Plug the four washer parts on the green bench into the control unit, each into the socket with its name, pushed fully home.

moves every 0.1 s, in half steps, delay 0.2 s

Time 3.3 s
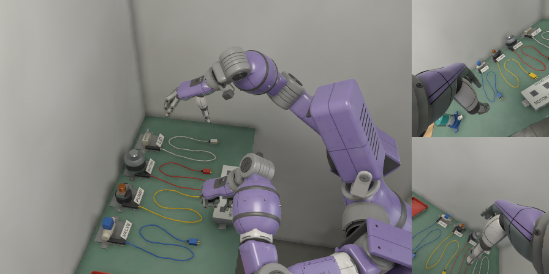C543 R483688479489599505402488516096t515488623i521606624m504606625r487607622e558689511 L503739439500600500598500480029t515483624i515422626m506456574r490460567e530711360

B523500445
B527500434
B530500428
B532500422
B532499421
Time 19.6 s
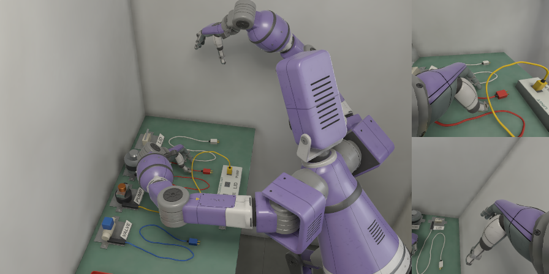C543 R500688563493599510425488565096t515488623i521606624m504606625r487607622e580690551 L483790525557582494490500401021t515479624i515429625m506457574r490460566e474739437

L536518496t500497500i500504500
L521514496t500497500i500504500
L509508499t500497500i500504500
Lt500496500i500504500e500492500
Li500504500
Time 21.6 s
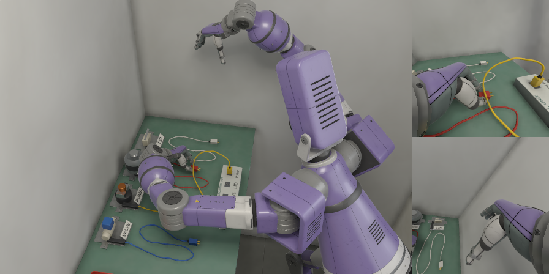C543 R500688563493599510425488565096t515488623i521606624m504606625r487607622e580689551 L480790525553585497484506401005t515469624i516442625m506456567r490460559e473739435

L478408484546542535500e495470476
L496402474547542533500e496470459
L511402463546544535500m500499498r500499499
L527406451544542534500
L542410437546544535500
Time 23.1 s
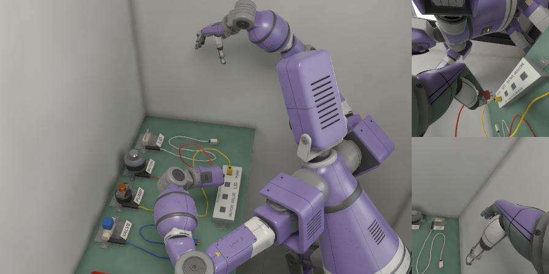C543 R500688563493599510425488565096t515488623i521606624m504606625r487607622e580689551 L505760479511565575401511505005t515469624i516442625m506455563r490458556e489731379

L517572475505506504500
L509552489
L503528497
hold
hold
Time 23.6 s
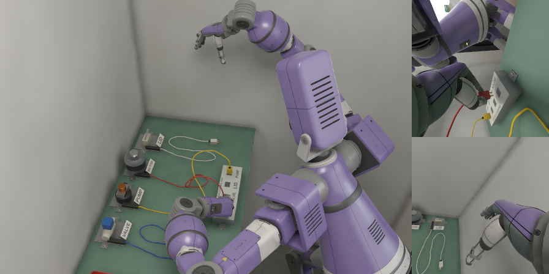C543 R500688563493599510425488565096t515488623i521606624m504606625r487607622e580689551 L511778471514558581401502516005t515469624i516442625m506455563r490458556e497730370

hold
hold
L498504499
L498506499
L500508500
L500508500
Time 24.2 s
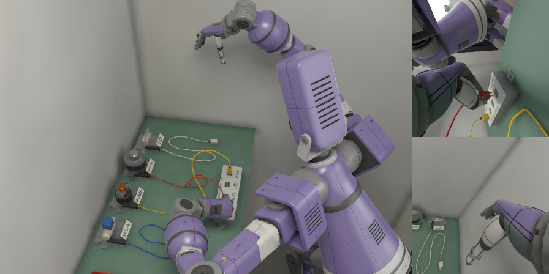C543 R500688563493599510425488565096t515488623i521606624m504606625r487607622e580689551 L511779471514558580401502517005t515469624i516442625m506455563r490458556e496730371

L500508500
L498508499
L498508499
L500506500
L500504500
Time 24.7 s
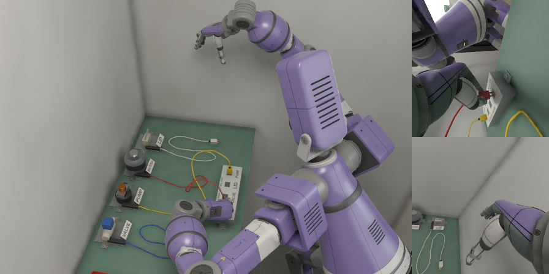C543 R500688563493599510425488565096t515488623i521606624m504606625r487607622e580689551 L511781471515558580401502517005t515469624i516442625m506455563r490458556e496731371

hold
hold
hold
L497506501500502500500
L495512502
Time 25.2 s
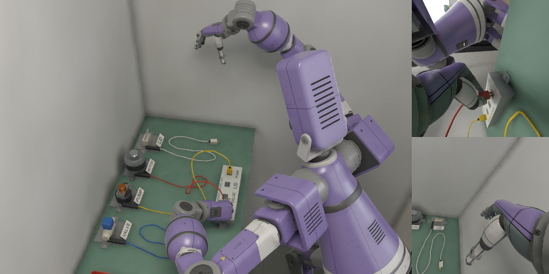C543 R500688563493599510425488565096t515488623i521606624m504606625r487607622e580689551 L511782471514558580401502517005t514469624i516442625m506455563r490458556e496731371

L491516505498502499500
L490518504498502499500
L490520504
L490524504t506465484i508537480r500499500
L494524504
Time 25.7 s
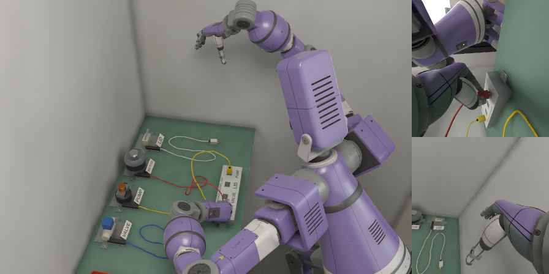C543 R500688563493599510425488565096t515488623i521606624m504606625r487607622e580689551 L510784471517558580402503519004t513467624i516440626m506455563r490458556e495732372

L494522504
hold
hold
hold
L499506502t506477492i505528489
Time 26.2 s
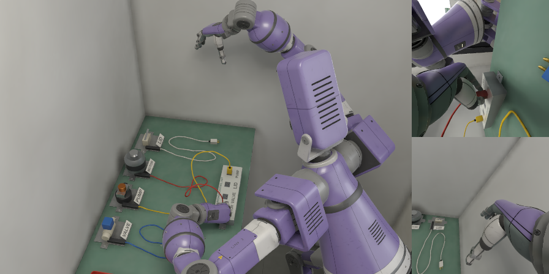C543 R500688563493599510425488565096t515488623i521606624m504606625r487607622e580689551 L510786471517557580402503519003t510465623i515438626m506455563r490457556e494732373

L503498499t501495498i501507498
L503498499t500501500i500499500
L501496498i500498500
L498480490t500501500i500498500
L495460485496498498500t500501500i500498500
L491438492489490491500t501506500i499494499m500500502r500501502
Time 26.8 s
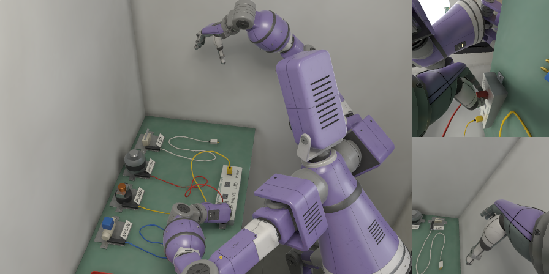C543 R500688563493599510425488565096t515488623i521606624m504606625r487607622e580689551 L510785470516558580402502518007t510468623i515436627m506455563r490457556e495732372

L486424507477478482500t503512501i500490499m500503504r500502506
L481424533467468475500t504515501i500488499m500501507r500503507
L482430558461462468500t503510501m500500506r500502506
L479440585459460468500t502505500i500496500m500500506r500501504
L478452604459460468500m500500505r500500503
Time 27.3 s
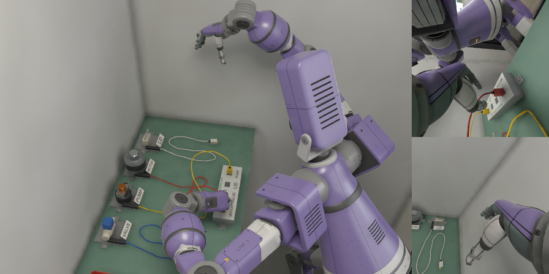C543 R500688563493599510425488565096t515488623i521606624m504606625r487607622e580689551 L507770471513568572401515504021t512478624i515427626m506457567r490459561e496729371

L475462620458458467500t501501500e427522610
L476470627459458468500
L478480634461460468500
L477492636463460469500
L477504636462462471500e472488633
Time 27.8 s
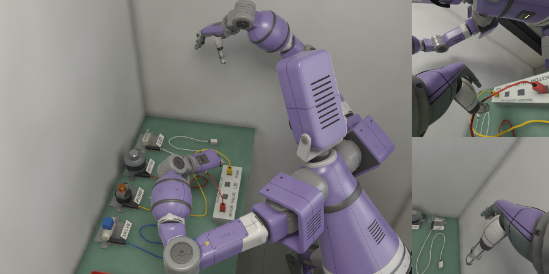C543 R500688563493599510425488565096t515488623i521606624m504606625r487607622e580689551 L501759496514587548415535460029t515484624i515423626m506457574r490460566e480735395

L478512638462462471500e483482636
L478520634462462473500e496480631
L478530634461460470500
L478540630461458470500t499499500
L478552623459458469500t498498500
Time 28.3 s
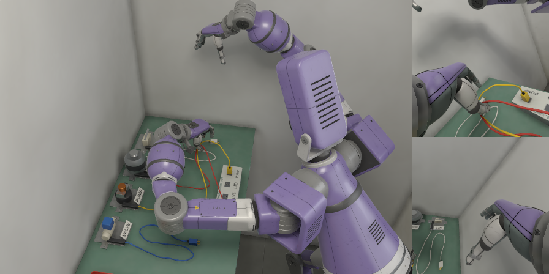C543 R500688563493599510425488565096t515488623i521606624m504606625r487607622e580689551 L496760530527593523445535424030t516484625i515423626m506457574r490460566e473732430

L481562607459458469500
L484570583461458470500t500499500
L488570558465464474500
L490564535472472479500e535516556
L493552517483482488500e520514530
